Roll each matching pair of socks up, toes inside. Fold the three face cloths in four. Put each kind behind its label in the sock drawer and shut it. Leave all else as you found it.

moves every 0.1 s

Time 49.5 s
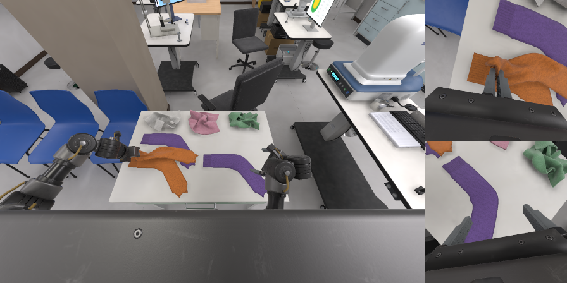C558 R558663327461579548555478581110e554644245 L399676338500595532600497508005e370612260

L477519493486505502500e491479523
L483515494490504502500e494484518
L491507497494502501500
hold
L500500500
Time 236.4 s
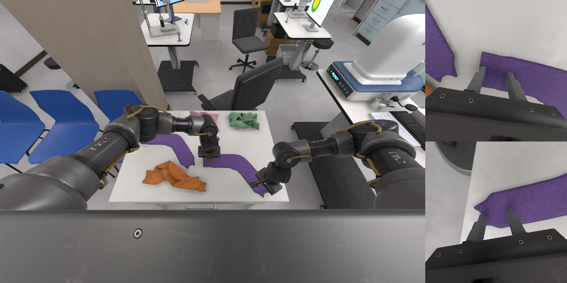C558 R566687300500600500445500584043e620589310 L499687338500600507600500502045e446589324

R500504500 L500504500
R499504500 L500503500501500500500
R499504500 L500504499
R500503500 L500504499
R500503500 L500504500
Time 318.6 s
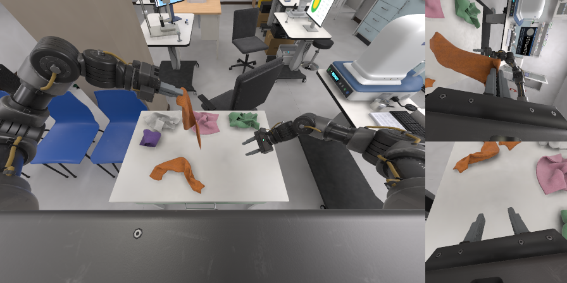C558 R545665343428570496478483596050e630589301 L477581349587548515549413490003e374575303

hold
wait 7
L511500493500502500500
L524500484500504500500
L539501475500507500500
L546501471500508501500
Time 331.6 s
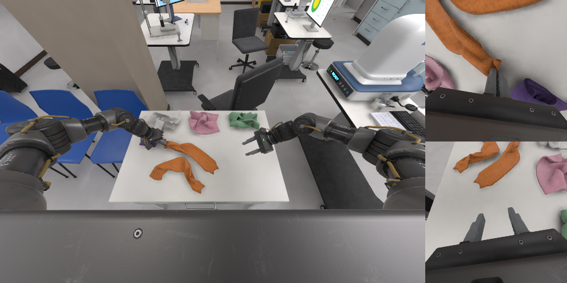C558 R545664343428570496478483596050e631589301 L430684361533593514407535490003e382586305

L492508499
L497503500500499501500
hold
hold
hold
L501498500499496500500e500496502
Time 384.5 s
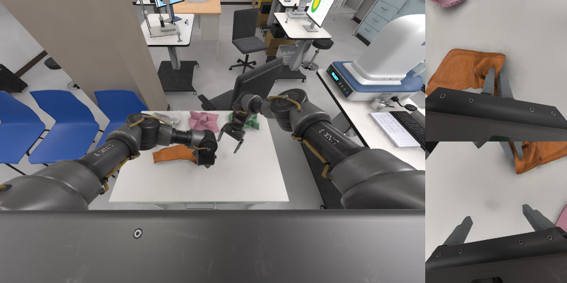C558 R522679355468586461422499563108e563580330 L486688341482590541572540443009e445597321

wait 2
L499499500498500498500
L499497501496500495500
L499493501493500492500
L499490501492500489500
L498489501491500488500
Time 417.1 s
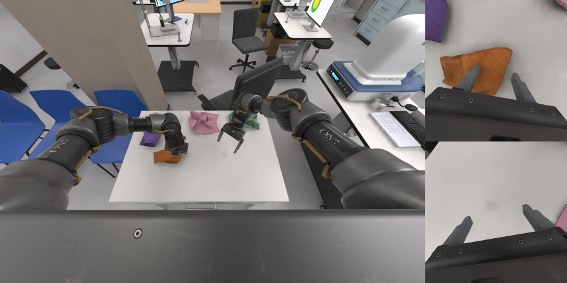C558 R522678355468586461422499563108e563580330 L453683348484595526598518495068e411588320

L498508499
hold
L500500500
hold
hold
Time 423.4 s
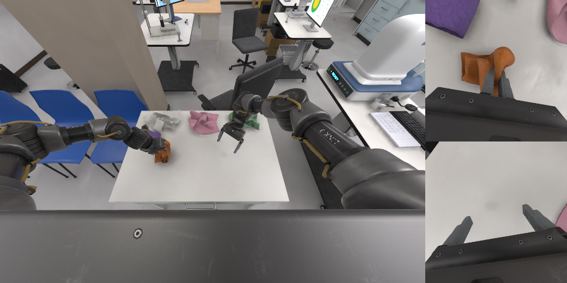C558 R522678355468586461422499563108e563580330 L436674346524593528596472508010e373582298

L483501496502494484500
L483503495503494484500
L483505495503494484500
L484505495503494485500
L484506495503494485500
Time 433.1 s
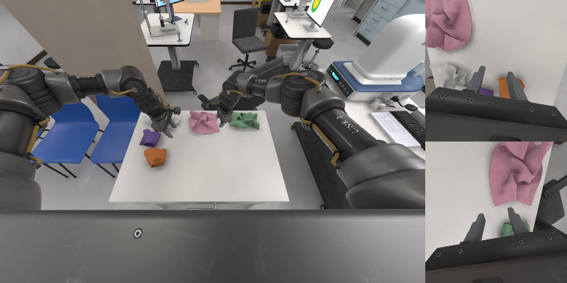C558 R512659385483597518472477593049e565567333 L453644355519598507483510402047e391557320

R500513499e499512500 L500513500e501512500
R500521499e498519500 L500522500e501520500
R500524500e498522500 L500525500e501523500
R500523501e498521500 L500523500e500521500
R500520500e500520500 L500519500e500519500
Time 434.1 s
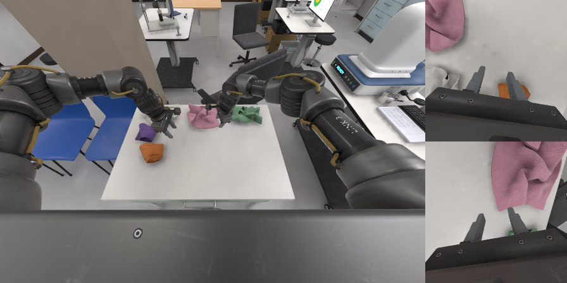C558 R512660385483597518472477593049e564568333 L453645355519598507483510402047e392557320

L500500500
hold
R500500499500500500497
R500502501499499499500
R499503504498499498497
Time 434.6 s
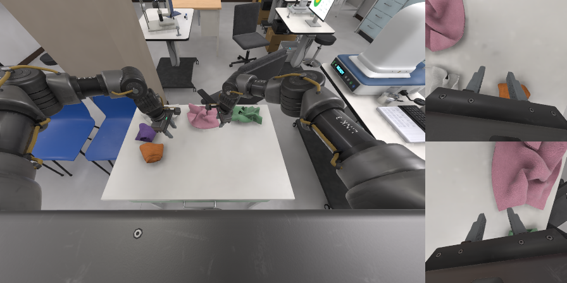C558 R512660385483597518471478593046e564568333 L453645355519598507483510402047e391558320

R498506507497498497500
R497509510496497497500
R502520507493498495500e444516486
R502518507494498495496e431526478
R495506509497497497500e445524478
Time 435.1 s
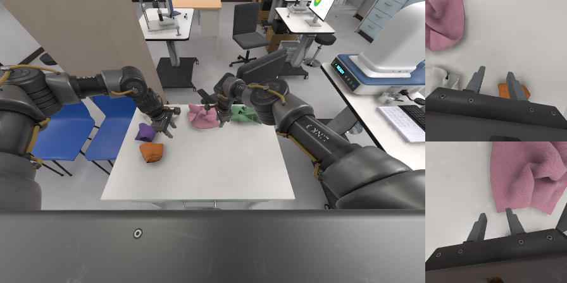C558 R512667388489599508467489594042e541574328 L453645355519598507483510402047e391557320

R493498507499497498500e472512487
R498500502499498498500e492504496
hold
hold
hold
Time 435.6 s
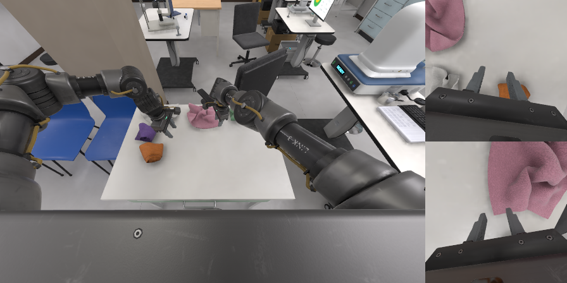C558 R510666390491599507464491593042e534577324 L453645355519598507483510402047e391557320

hold
hold
hold
R501502500
R501504499
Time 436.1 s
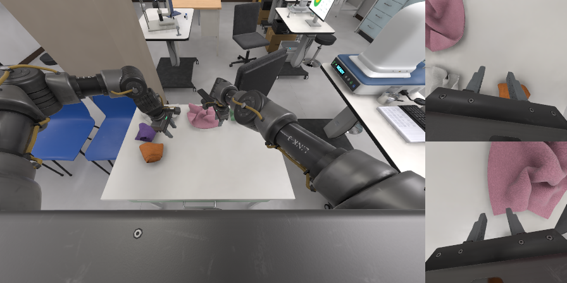C558 R510666390491599507464490593042e535577324 L453645355519598507483510402047e391557320

Re497506497
R500502499
hold
hold
hold
R500499500 L501501500
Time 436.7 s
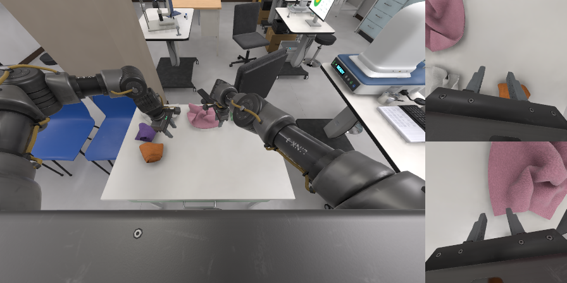C558 R510667389491599507464490593042e534579324 L453645355519598507483510402047e391557320

Re500499502 L500505500e501504500
Re500501503 L500510500e501509500
R500499500e500503504 L500515500e500515500
Re500505504 L500517500e500518500
Re500505504 L500518500e500519500
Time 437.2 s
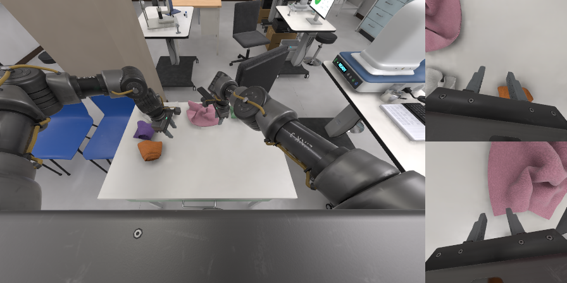C558 R510661390491599507464490593042e534573325 L453645355519598507483510402047e392556320

Re500506503 L500518499e500518500
R501500500e500506502 L500515499e500516500
Re499505502 L500512500e500512500
L500507500e500508500
R500500499
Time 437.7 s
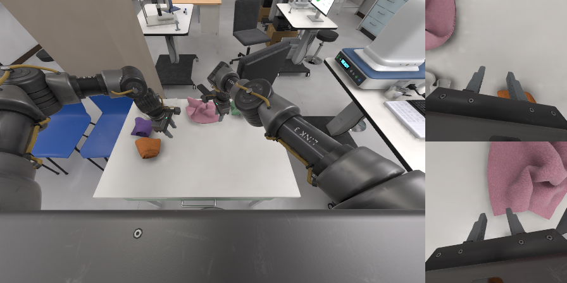C558 R511655390491599507464490593042e534570326 L453645355519598507483510402047e392557320

hold
hold
hold
hold
R500503501
R500506501499499499500
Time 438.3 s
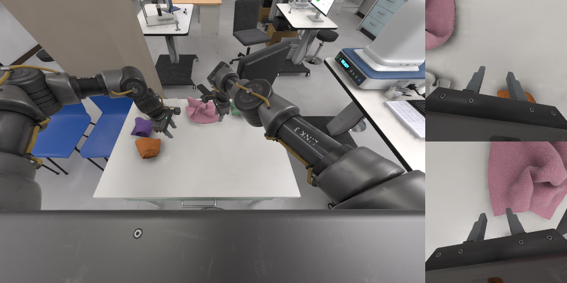C558 R510656390491599507464490593042e534570326 L453645355519598507483510402047e391558320

R500508501
R500508501
R500508501499500500500
R500507501e501505499
R500505500e501502500
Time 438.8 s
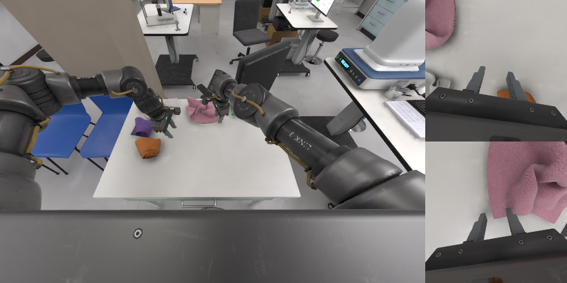C558 R510659390492600505463493593042e534573325 L453645355519598507483510402047e391558320

R500502500500500500500e501500501
hold
R500500500
hold
hold
hold
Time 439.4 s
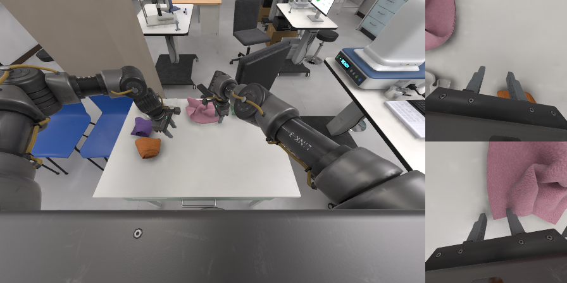C558 R510660390492600505463493593042e534572326 L453645355519598507483510402047e391557320

R500501500e502498501
R500503499e506495503
R500505499e504498502
R500506498e500504499
R500505499e498507497
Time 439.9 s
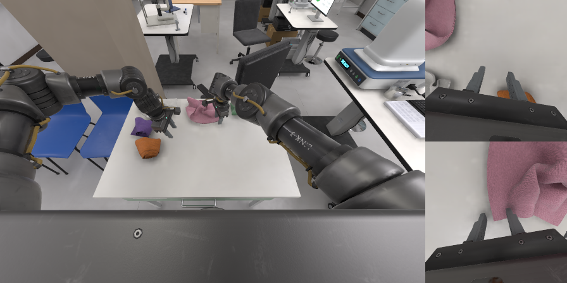C558 R510661390492600505463493593042e535572326 L453645355519598507483510402047e391558320

R500500500
hold
hold
hold
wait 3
R500501500
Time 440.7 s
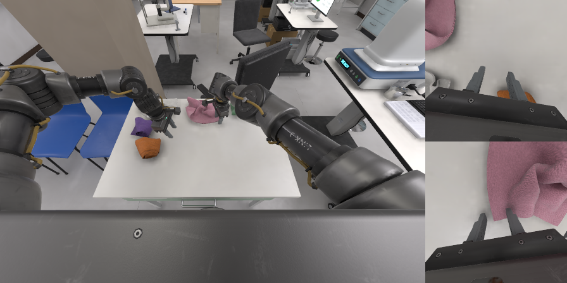C558 R510661390492600505463493593042e535573326 L453645355519598507483510402047e391557320

R500502500
hold
R500502499500500500494
hold
hold
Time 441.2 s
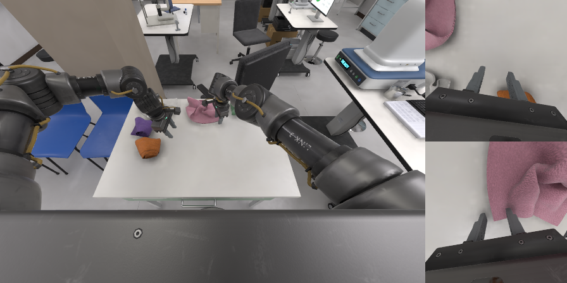C558 R510661390492600505463493593042e535573326 L453645355519598507483510402047e391557320

hold
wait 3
R500502500500500500494
hold
hold
hold
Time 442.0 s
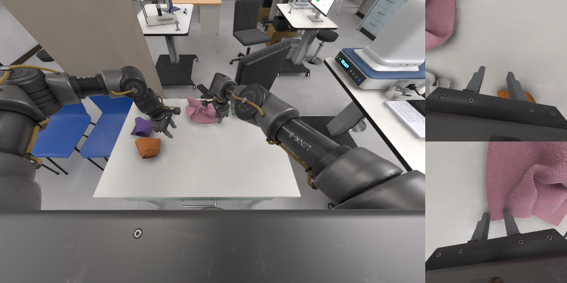C558 R510661390493600505463493593030e535573326 L453645355519598507483510402047e391557320

R500502499500500500494
R500503499
hold
hold
R500503498499500500494
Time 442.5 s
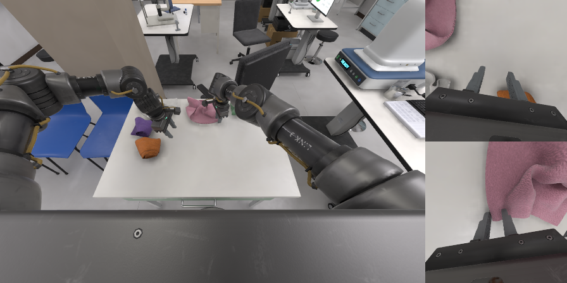C558 R510661390492600506463492593019e535573326 L453645355519598507483510402047e391557320

hold
R500503498499500500497
hold
hold
hold
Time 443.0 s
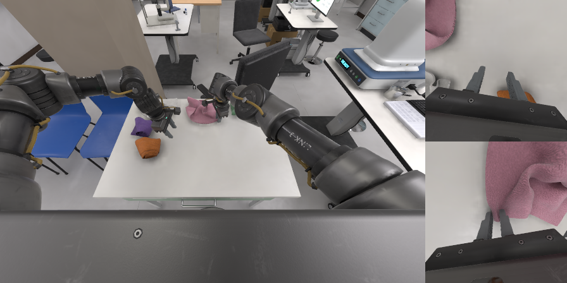C558 R510661390492600505463492593016e535573326 L453645355519598507483510402047e391557320

R501504498499500500496
hold
R501503497
hold
R501503498499500500495
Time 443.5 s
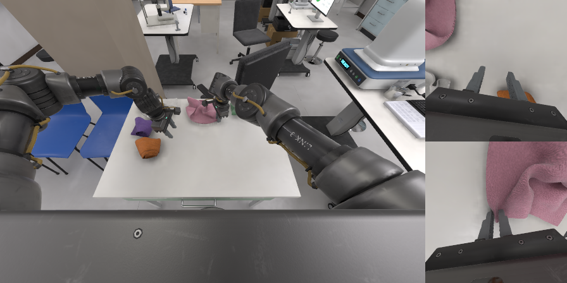C558 R510661390492600505463492593007e535573326 L453645355519598507483510402047e391557320

R501504498
hold
R501503497
hold
hold
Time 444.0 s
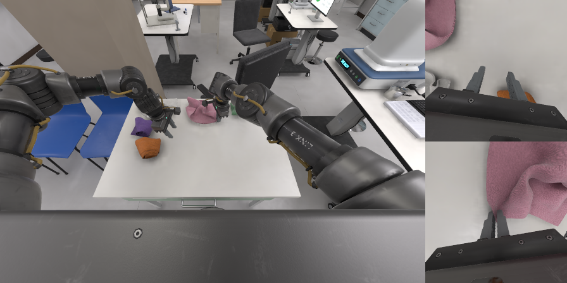C558 R510661390492600505463492593006e535572326 L453645355519598507483510402047e391557320

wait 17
R501502498
R501503498
R501503499500500500500
hold
hold
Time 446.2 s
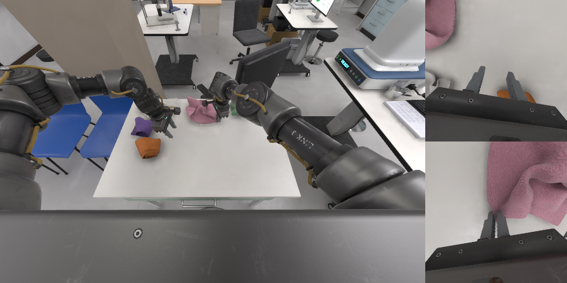C558 R510661390492600505463492593006e535572326 L453645355519598507483510402047e391557320

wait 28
R501502499
hold
R501503499
hold
hold
hold
hold
hold
hold
hold
hold
hold
hold
hold
hold
hold
hold
R500500500500500500500
hold
hold
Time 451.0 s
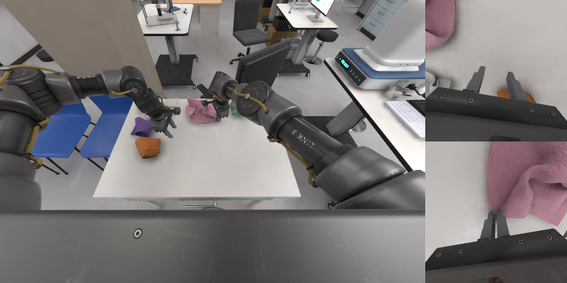C558 R510661390492600506463492593006e536571326 L453645355519598507483510402047e391557320

hold
hold
R500500500
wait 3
R500500500500500500506
hold
hold
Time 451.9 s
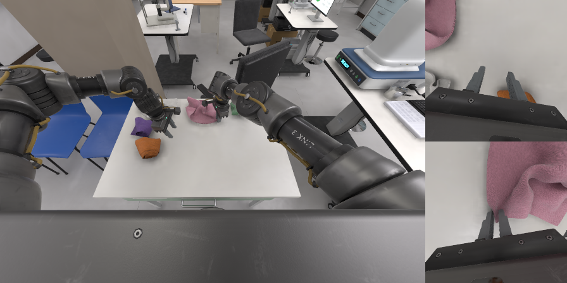C558 R510661390492600505463492593012e535571326 L453645355519598507483510402047e391557320

hold
R500500500500500500494
R500500500500500500494
R500500500500500500494
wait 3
R501501500500500500490
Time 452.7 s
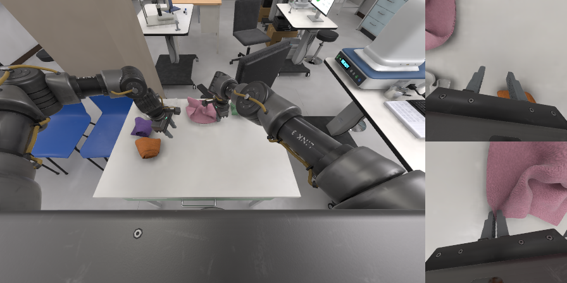C558 R510661390492600505463492593005e535571326 L453645355519598507483510402047e391557320

hold
hold
R500500499
hold
hold
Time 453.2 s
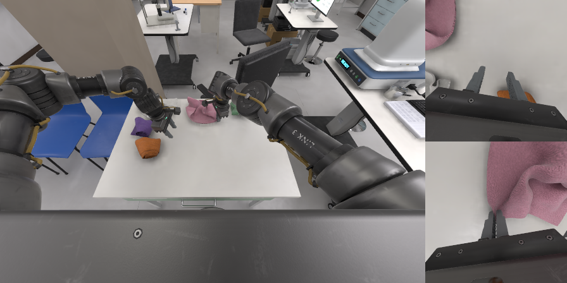C558 R510661389492600505463492593004e536571326 L453645355519598507483510402047e391557320

hold
R502499497500501501500
R504495494
R505487491502501502500
R504480489503500503500
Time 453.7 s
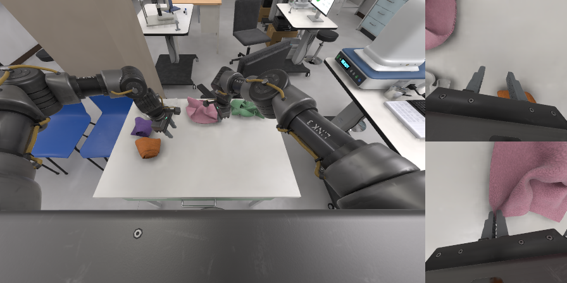C558 R512658387491599507465490593004e544566330 L453645355519598507483510402047e392557320

R504476488504501503500
R505477485504502503500
R505479483504503503500
R505480482504503503500
R505482482504503503500
